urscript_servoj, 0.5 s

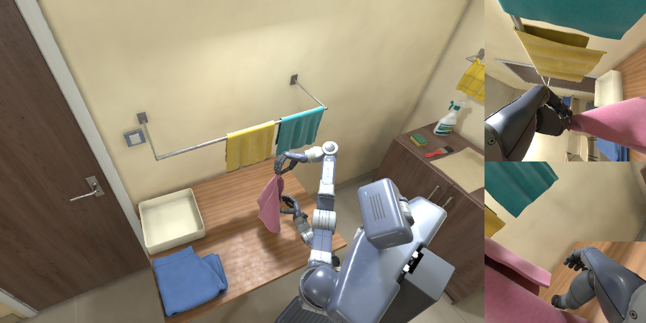R joints 87 -64 -49 103 113 -22 -81, 506 -141 947, 96 24 -17, 24 -97 0, 67, tips 15 5 125, 21 88 125, 4 88 125, -13 89 122, -28 90 109. L joints -60 87 8 26 -88 -110 29, 515 -102 1207, 9 75 -66, -90 -21 -37, 1, tips 16 -37 125, 22 -52 126, 4 -53 126, -12 -47 122, -28 -49 109. Torso joints 598. Base. Camera 9 609 2159, 50 -48 -72, -69 -72 0
servoj([1.5142, -1.1214, -0.8621, 1.7909, 1.9657, -0.3795, -1.4216]) # right
rq_move(76) # right
set_thumb([0.015, 0.005, 0.125]) # right
set_index([0.021, 0.088, 0.125]) # right
set_middle([0.004, 0.088, 0.125]) # right
set_ring([-0.013, 0.089, 0.122]) # right
set_little([-0.028, 0.090, 0.109]) # right
servoj([-1.0403, 1.5131, 0.1468, 0.4467, -1.5311, -1.9218, 0.5051]) # left
rq_move(253) # left
set_thumb([0.016, -0.037, 0.125]) # left
set_index([0.022, -0.052, 0.126]) # left
set_middle([0.004, -0.053, 0.126]) # left
set_ring([-0.012, -0.047, 0.122]) # left
set_little([-0.028, -0.049, 0.109]) # left
set_torso([0.598])
set_base([0.000, 0.000, 0.0000])

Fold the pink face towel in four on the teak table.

servoj([1.5130, -1.1191, -0.8672, 1.7887, 1.9731, -0.3759, -1.4292]) # right
rq_move(77) # right
set_thumb([0.015, 0.006, 0.124]) # right
set_little([-0.027, 0.090, 0.109]) # right
servoj([-1.0401, 1.5151, 0.1468, 0.4451, -1.5313, -1.9222, 0.5042]) # left
rq_move(255) # left
set_thumb([0.020, -0.076, 0.103]) # left
set_index([0.018, -0.028, 0.114]) # left
set_middle([0.004, -0.043, 0.120]) # left
set_base([0.000, 0.000, 0.0001])
